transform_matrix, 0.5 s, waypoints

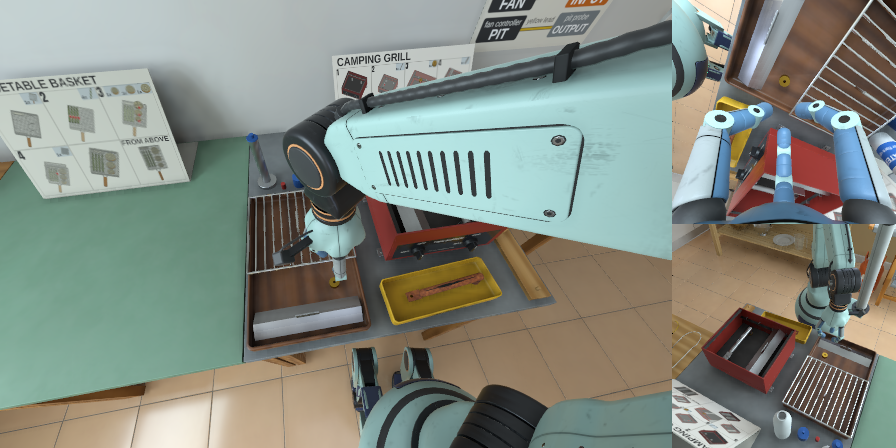R 241 211 161, 0 -1 -100, 99 16 0, 31, tips 0 -23 146, 20 12 146, -20 12 147. Base. Head 0 57. Camera 47 210 576, 54 0 -84, 0 -100 0
matrix: -0.162 0.987 0.003 0.241 0.987 0.162 -0.009 0.211 -0.010 0.001 -1.000 0.161; gripper: 0.031; thumb: 0.000 -0.023 0.146; index: 0.020 0.012 0.146; middle: -0.020 0.012 0.147
base: 0.000 0.000 0.000
head: -0.001 1.002

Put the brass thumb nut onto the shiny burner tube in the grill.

matrix: -0.167 0.986 -0.001 0.242 0.986 0.167 -0.002 0.213 -0.001 -0.001 -1.000 0.021; thumb: 0.000 -0.024 0.147; index: 0.020 0.012 0.147; middle: -0.021 0.012 0.147
